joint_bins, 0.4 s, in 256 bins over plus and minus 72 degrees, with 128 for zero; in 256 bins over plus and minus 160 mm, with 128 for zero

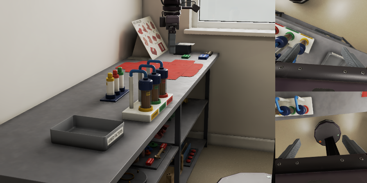R joints 126 16 -119 112 -60 25 22, 405 -36 442, 0 0 -100, -30 -95 0, 110. L joints 101 59 -119 90 -70 6 120, 488 369 317, 0 0 -100, 0 100 0, 110. Torso joints 931. Base. Camera 560 1915 582, 3 -96 -27, -100 -3 -1

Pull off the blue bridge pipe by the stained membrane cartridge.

129 129 129 131 128 127 129 255 129 130 128 131 127 127 129 255 128 188 169 127
